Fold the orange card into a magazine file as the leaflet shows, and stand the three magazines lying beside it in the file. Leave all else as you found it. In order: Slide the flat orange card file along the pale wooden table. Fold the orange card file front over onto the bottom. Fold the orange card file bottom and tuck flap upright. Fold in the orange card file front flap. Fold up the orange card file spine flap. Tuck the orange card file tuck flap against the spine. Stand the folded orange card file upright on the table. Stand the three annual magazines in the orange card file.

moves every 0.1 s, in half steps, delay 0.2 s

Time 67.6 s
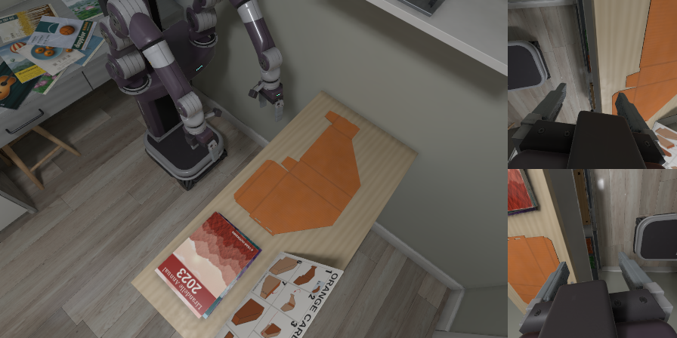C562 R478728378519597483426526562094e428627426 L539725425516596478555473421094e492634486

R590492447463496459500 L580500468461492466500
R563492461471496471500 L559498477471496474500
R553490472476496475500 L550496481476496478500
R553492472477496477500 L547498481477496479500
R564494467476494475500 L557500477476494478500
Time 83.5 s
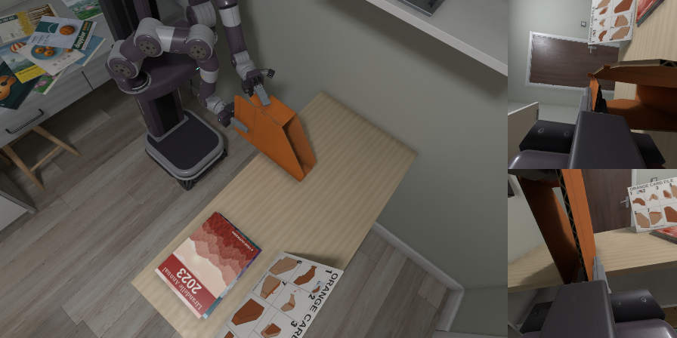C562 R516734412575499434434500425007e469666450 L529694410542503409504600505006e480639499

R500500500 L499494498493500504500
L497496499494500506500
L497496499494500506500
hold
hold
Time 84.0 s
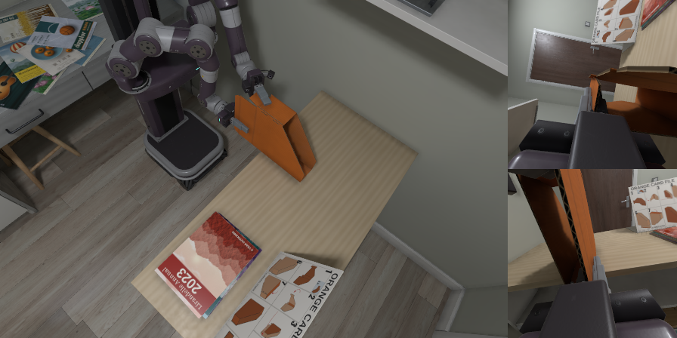C562 R516734412576499435435499424007e469666450 L529694411542500409500600500006e481640498

L497496502498500501533
L494496506500500500540
L486498514500504500540
L477504523498510501534
L465512530498526501500
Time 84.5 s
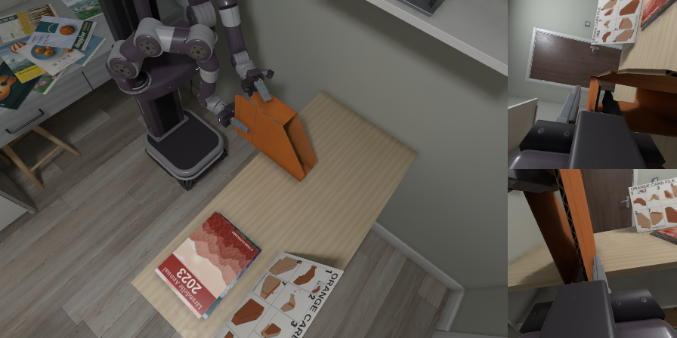C562 R516733412576499435435499424007e469666450 L528693411542500409500600500051e480639499

L456518534499542498517
L457526536499546498500
L463536532500542500500
L478548517500526500500
L493554504
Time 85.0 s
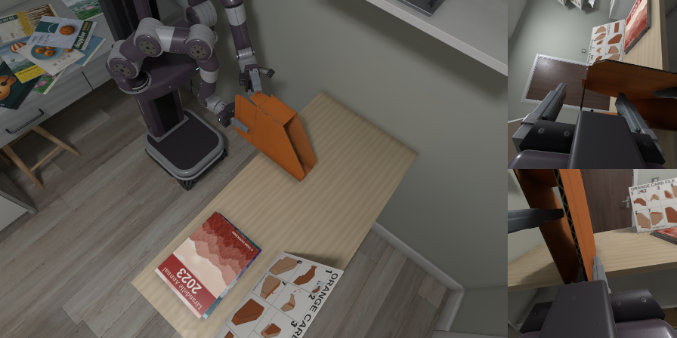C562 R516733412576499435435499424007e469666450 L519698419514500401500600500094e484640503

L506556494
L514552486500502500500
L527538475
L534520468501500502500
L535502470
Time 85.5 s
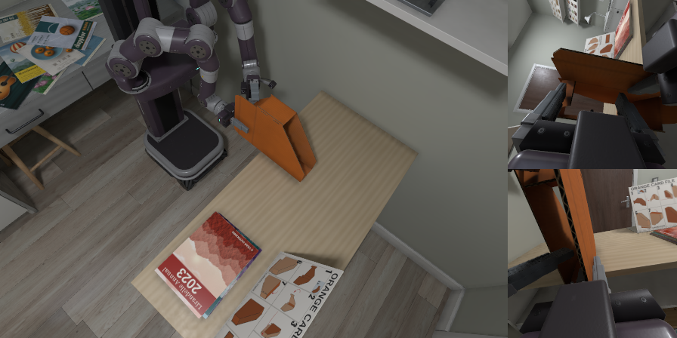C562 R516734412576499435435499424007e469666450 L520712418506499400501600499094e493650498

L530490473
L523484480
L516484487
L507490493
L500496500
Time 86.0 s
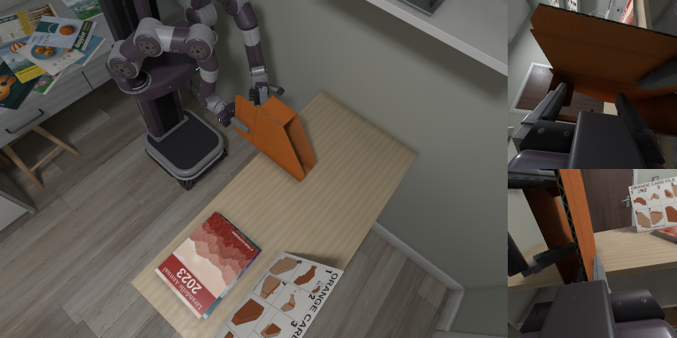C562 R516733412576500435435499424007e469665450 L527712412506500400500600500093e498654494

L490504514
L478512529
L468522543
L463532549
L459544547
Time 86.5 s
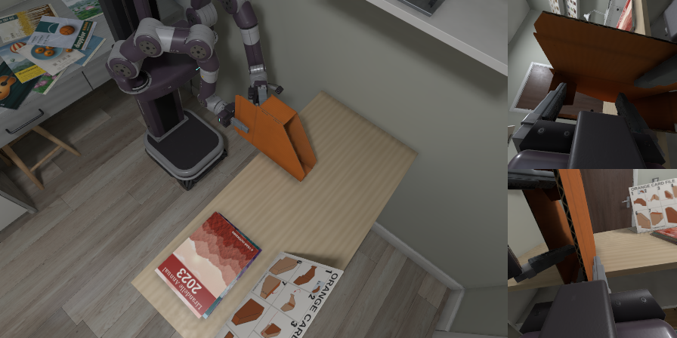C562 R516733412576499435435499424007e469666450 L525713415506500400500600500094e497653495

L459550539
L459556537
L463558534
L470562527
L479566519
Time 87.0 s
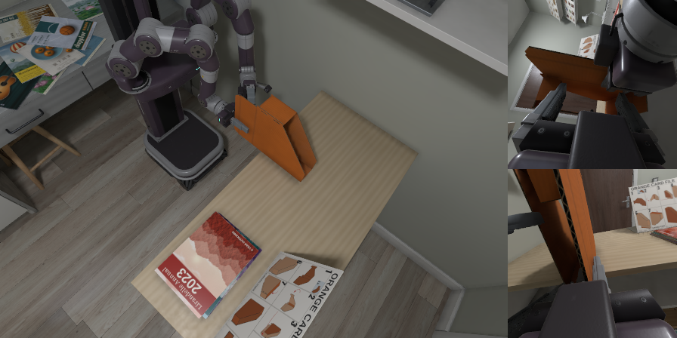C562 R516733412576499435435499424007e469666450 L515726426506500400500600500094e497659496

L490570507
L502568496
L519542475
L533508459
L529468461
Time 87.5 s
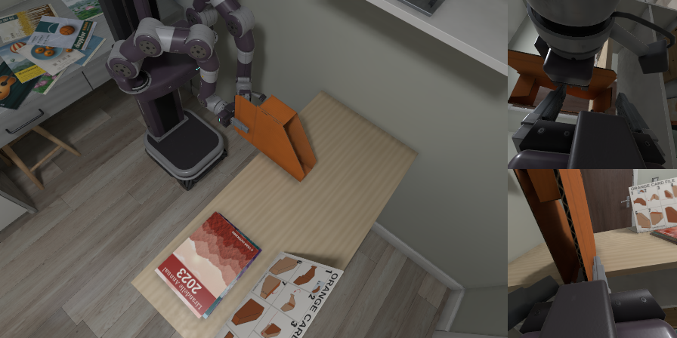C562 R516733412576499435435499424007e469666450 L514744427506499400500600499094e503677492

L520442472
L523440470
L531452460
L535476455
L532498462
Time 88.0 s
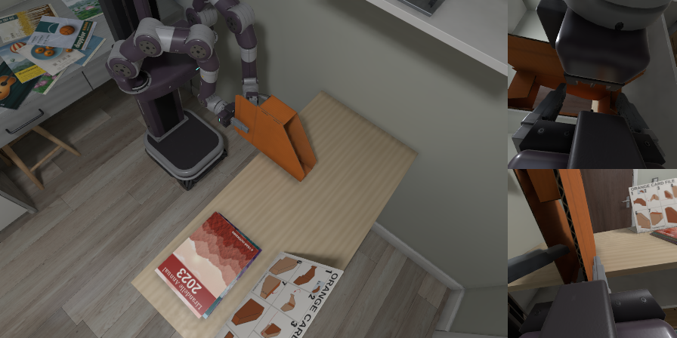C562 R516733412576499435435499424007e469666450 L521734419506500400500600500094e502670491

L526510473
L518512483
L509508492
hold
R498500501
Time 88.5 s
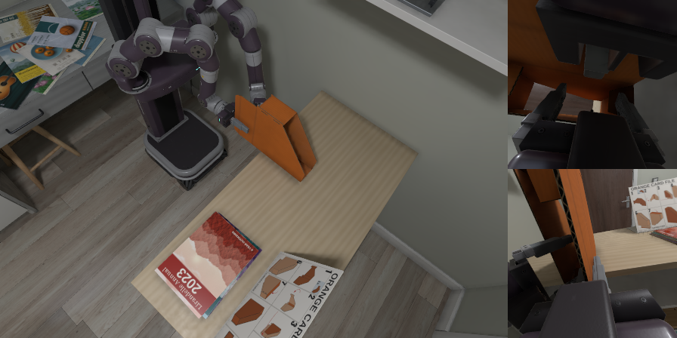C562 R516733412576499435435499424007e469666450 L528735411505500400500600500093e504672488

hold
hold
L496488527
L493474555498498501500
L492458578496496512500
L490444583493492526500
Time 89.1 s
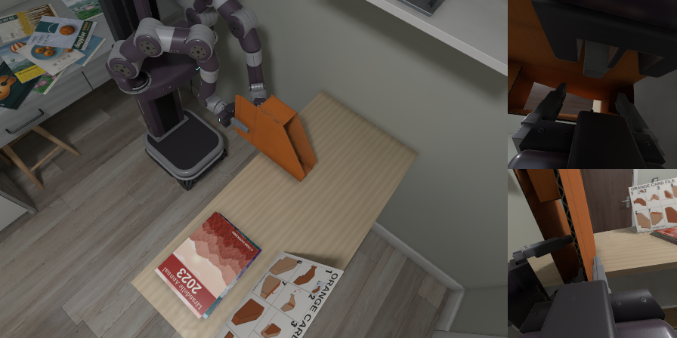C562 R516733411576499435435499424007e469665450 L528734413506500400500600500093e504671489

L495438558487484545500
L501438526483478562500
L502440506482476570500
L504442502480476571500
L504444502480474571500
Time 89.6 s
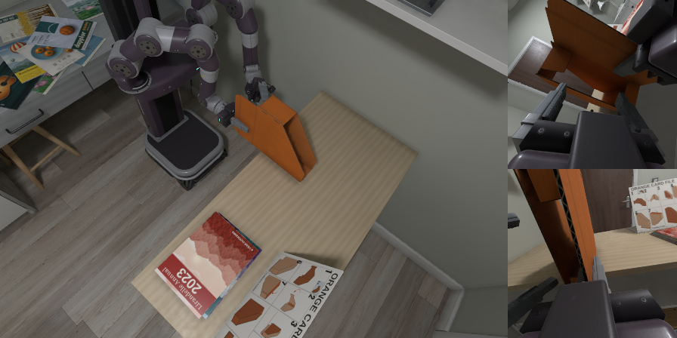C562 R516733412576499435435499424007e469666450 L527721429518496402470595490094e500658498

L503444505480474571500
L502446503480474571500
L502448503482474570500
L502448503484474570500
L503446501489476570500
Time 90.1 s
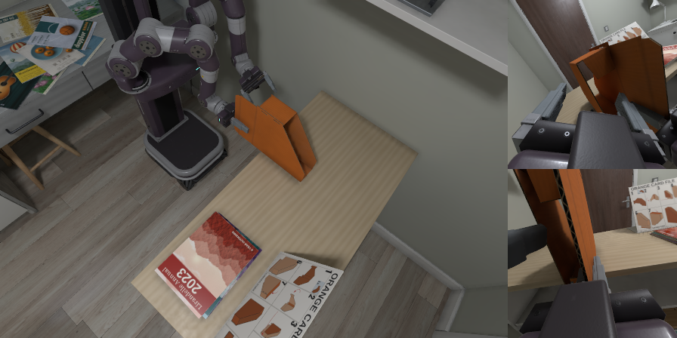C562 R516733412576499435435499424007e469666450 L528707430543498410424554463094e487643499

L504446488508478567500
L503448479525484560500
L497460481530492542500
L497474485529498526500
L498482487525502517500
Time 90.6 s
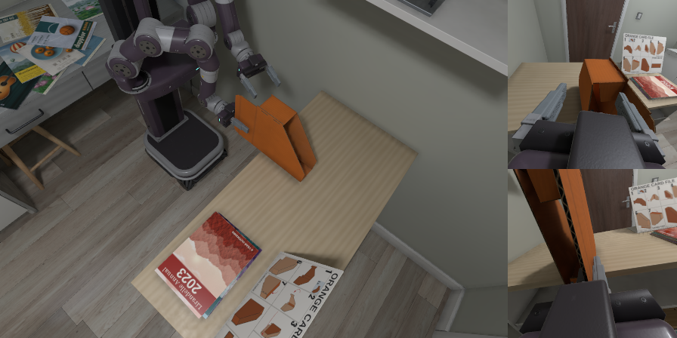C562 R516733412576499435435499424007e469666450 L530693428554528421417503444094e472625511

L499484488524502515500
L501482490524502515500
L494482484523504516500
L494486484522502514500
L498488487522498512500
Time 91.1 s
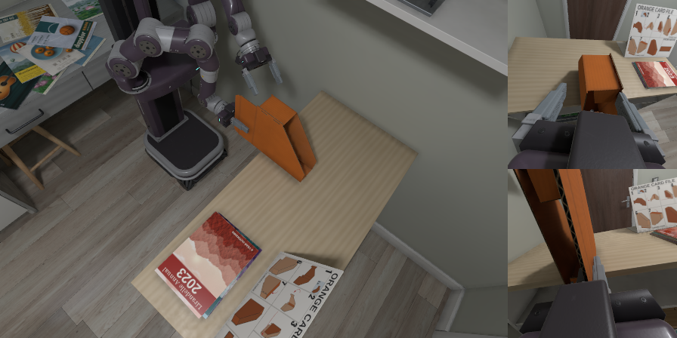C562 R516733412576499435435499424007e469665450 L530688424546555431417500444094e470620514

L502486489521498510500
L501484490519500511500
L499484488519500514500
L498486487519498514500
L502496474518488512500
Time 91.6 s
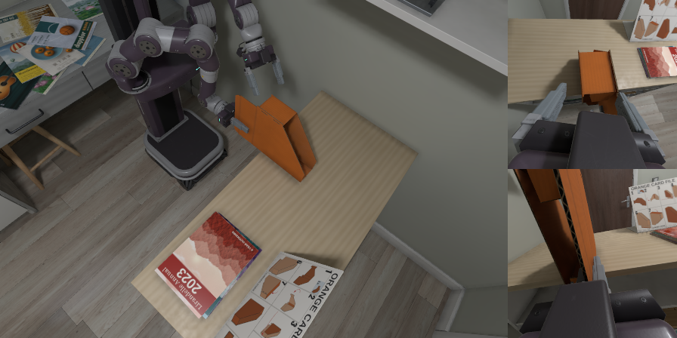C562 R516733412576499435435499424007e469665450 L530684421538573443417501445094e473619509

L510512457515472512500
L514522452510464508500
L511522459503468501500
L506514477499480498500
hold
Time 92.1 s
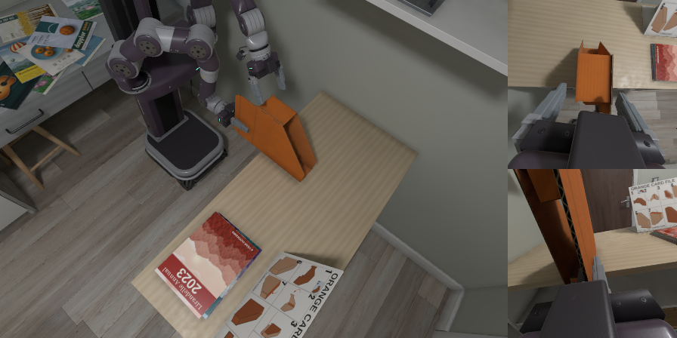C562 R516733412576499435435499424007e469665450 L532685412537584461427500431094e478624495

hold
L508508494497498499500
L519520485497494499500
L521530481
L518534483
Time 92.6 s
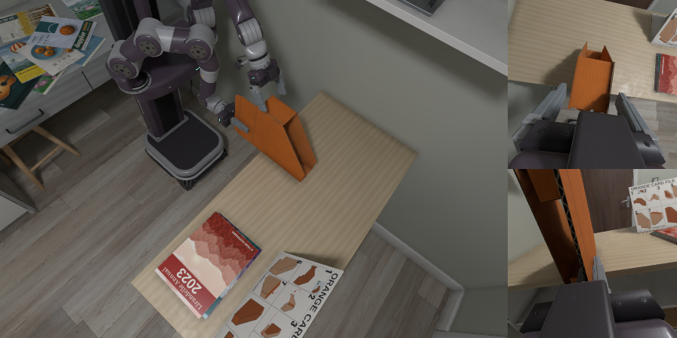C562 R516733412576499435435499424007e469665450 L534688409541584464434500425094e479626490

L521544484
L524550479
L523546480
L518538483500500500496
L512524489
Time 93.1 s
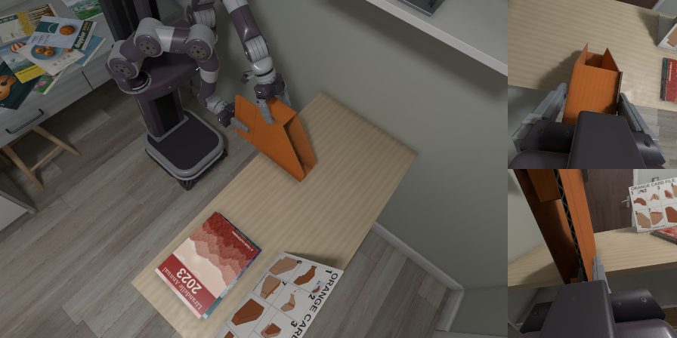C562 R516733412576499435435499424007e469665450 L540698404542584464436499423094e484632483

L506514494
L501504497
hold
hold
L498498501499500498480
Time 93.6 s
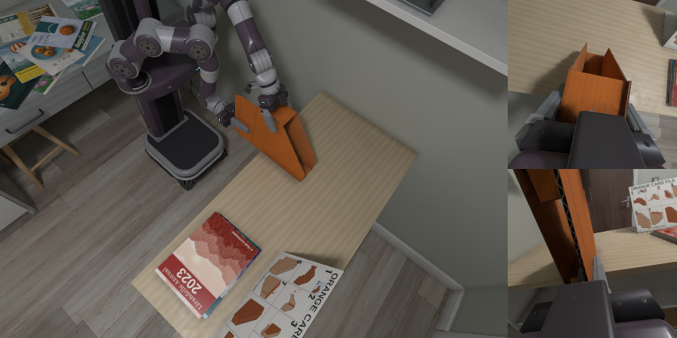C562 R516733412576499435435499424007e469665450 L543705401541584465436499423090e487637479

hold
hold
hold
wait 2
R498500501499500503511
hold
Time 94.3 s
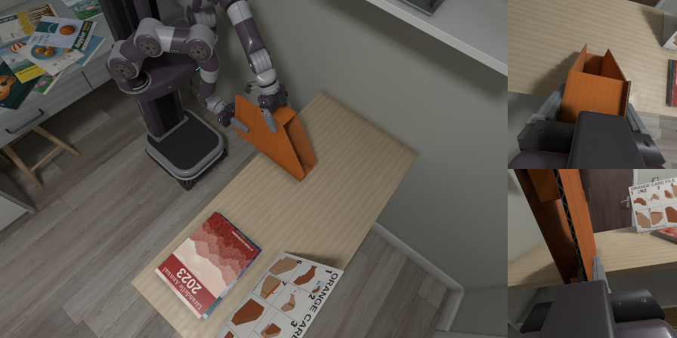C562 R516734412576499435435499424007e469665450 L543705401542584464436499423087e487636480

hold
hold
R492488506 L498502501
R478470517501500497500 L498504501
R466450528 L498506501
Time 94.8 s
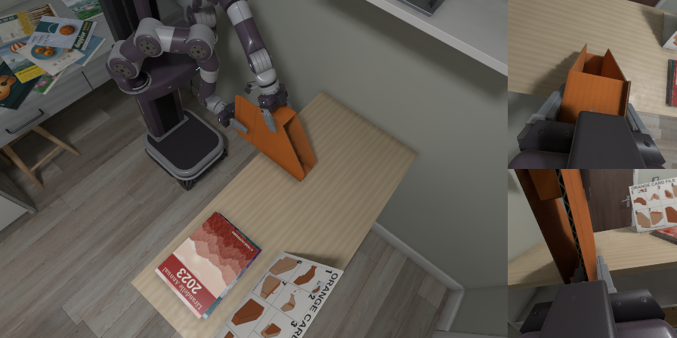C562 R515733412576500435435498424018e469664450 L543705401542584464436499423086e487636480

R462430533501502497500
R465422530
R471428524500502500500
R478440517500502500500
R485454510
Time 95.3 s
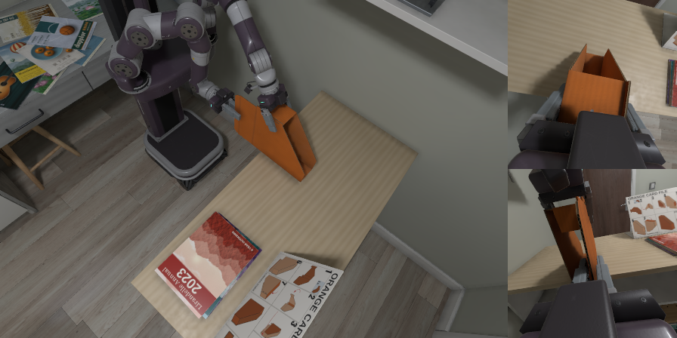C562 R507718419576500435435500424018e462652457 L543705401542583464436499423086e487636479

R491470508
R495486503
R498494501500502500482
hold
hold
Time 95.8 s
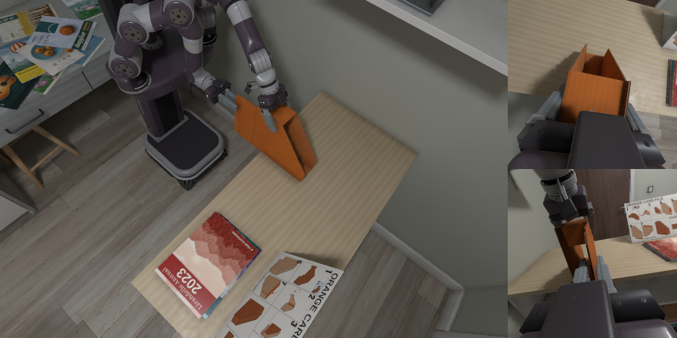C562 R504710421575500434434500425018e454642459 L543705401542583464436499423086e487637479

hold
R498498497500514500500
R496498493500540500500
R495496489497566499500
R493496486497586499500 L499506503500502500500
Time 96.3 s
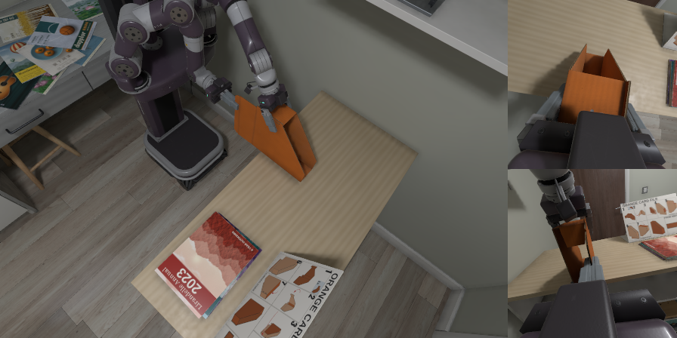C562 R504710421570500428428500430002e454642461 L543705401542584465436500423086e487637479

R493496483499594498500
R495498482498596497500
R494498480497588499500
R494498480497574499500
R494498480497556499500
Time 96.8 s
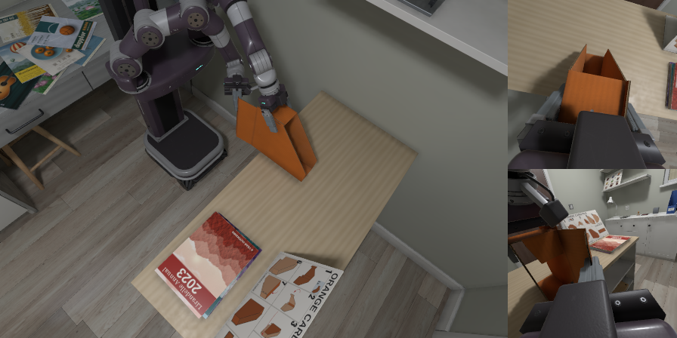C562 R503710418499501400400500501002e464651469 L543705401543584465438499421086e487637479

R494498484499536498500
R497498488498518501500
R497498492498508501500
R498498494498502501528
hold
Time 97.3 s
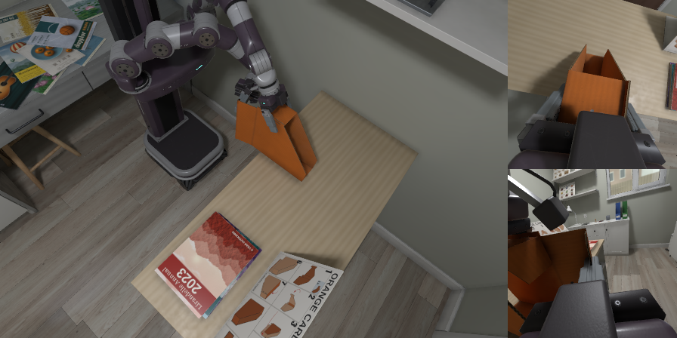C562 R502710416462501407407500538002e473665464 L544705401543583465438499421086e487637479

hold
hold
hold
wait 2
R503498505499488498520
R513498534500462500500e471470536 Le501498502
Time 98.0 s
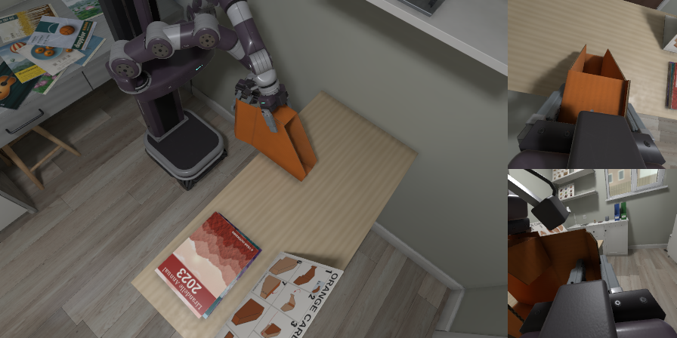C562 R502710416462500408408500538030e473665464 L544705401543583465438499422086e487637479

R512498557500438500507
R492498556500428500500
R475498538502426499489
R467498519502426499500 L498508501
R467500505501428502482
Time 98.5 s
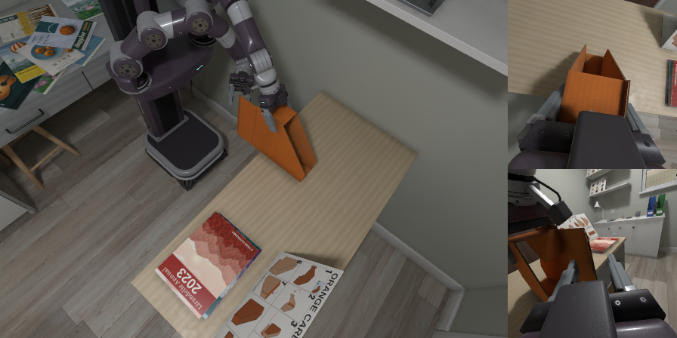C562 R504710425499499400400500501056e464655473 L543705401542583463436499424086e487636480

R474500491501438502500
R484500487501454502500
R492502491500478500500
R496500498500494500500
hold
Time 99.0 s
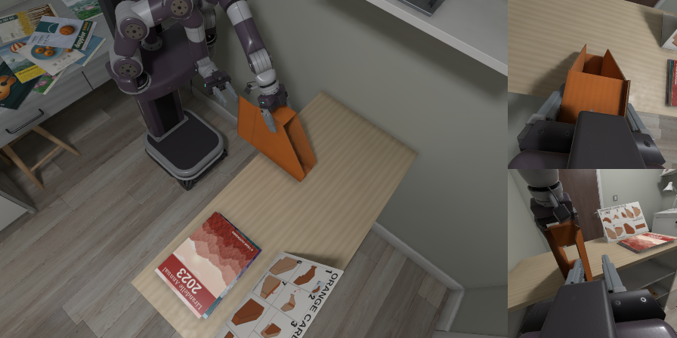C562 R497710426556500417417500444036e450643470 L543705401542583464435499424086e487636479

hold
hold
R508498490500498500500
R516498480500496500500
R516498480
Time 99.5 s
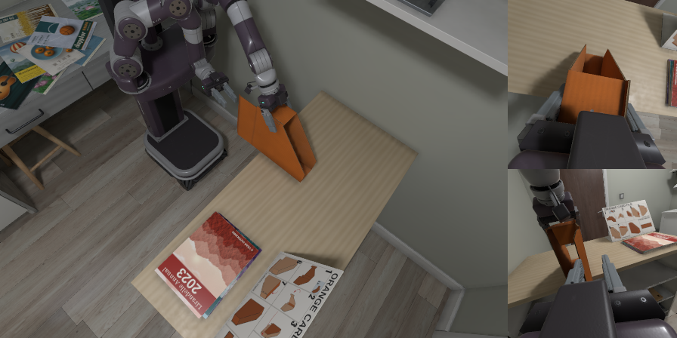C562 R497710425558500419419500442036e450643469 L543705401542583464435499424086e487636479

R513498487
R513498491
R519498492
R521498491
R522498490
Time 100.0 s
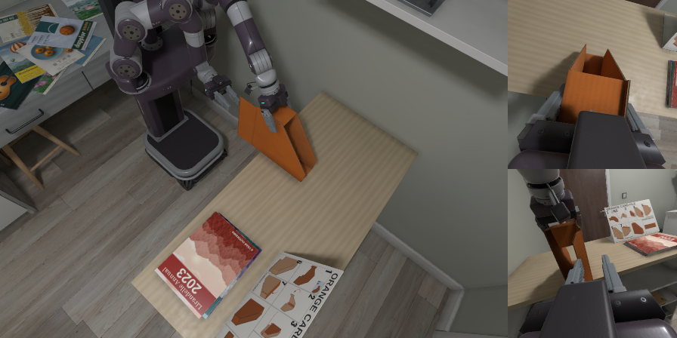C562 R500710421560500420420500440036e451643466 L543705400542583465436499423086e487637479

R524498493
R528498498502498499500
R531498503502490499500
R537498504500482500500
R543498503499476498500
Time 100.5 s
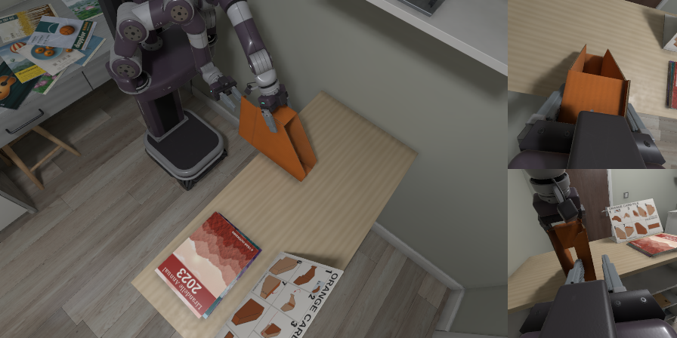C562 R506710421561500421421500439036e453643465 L543705400542583465437499422086e487637479

R548498500499472498500
R552498495500470500500
R549498491500476500500
R542498487500498500500
R535496484500522500500
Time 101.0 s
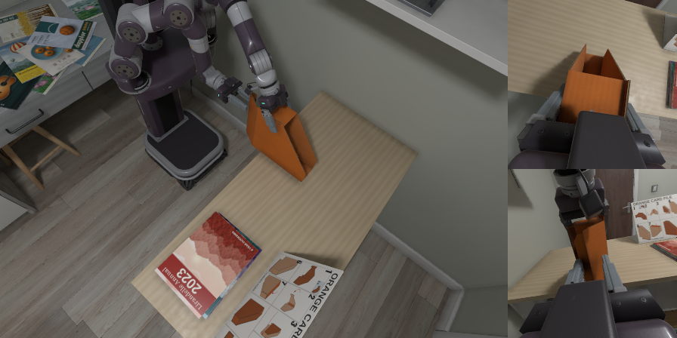C562 R517710423577500437437500423037e454644459 L543705400543583465437500422086e487637479

R525496483500534500500
R517496482501532497500
R509496482501528497500
R507496481499524498500
R509496482499530498500
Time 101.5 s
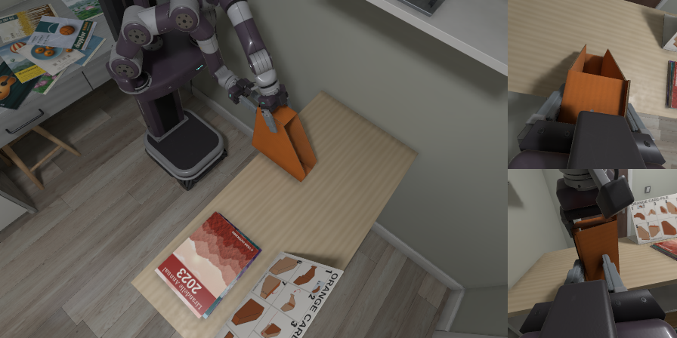C562 R525710421569500428428500431038e458647460 L543705400542583465437499423086e487637479

R512496482499532498500
R511496488501508497500
R507496488502484499500
R504496488502482499500
hold
